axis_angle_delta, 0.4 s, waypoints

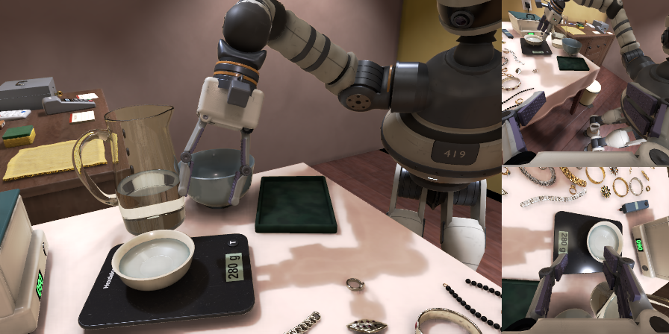R 572 -362 128, 46 -10 -88, 45 -83 33, 60. L 363 133 232, -15 -90 -40, -96 4 28, 120. Camera 958 -128 352, -84 -37 -40, -38 92 -5

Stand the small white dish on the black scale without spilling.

done
